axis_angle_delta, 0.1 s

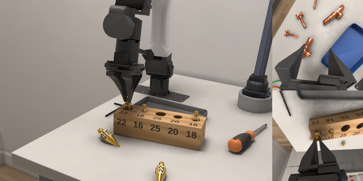R 350 -244 889, 25 6 -97, -21 98 0, 9. L 347 343 913, 39 -29 -88, -86 -45 -23, 75. Camera 1090 208 1227, -81 -47 -34, -51 86 3

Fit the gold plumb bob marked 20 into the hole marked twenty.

right position: -0.1 0.0 1.9; rotation: -0.21 0.97 0.11 0.4; gripper: 0.0
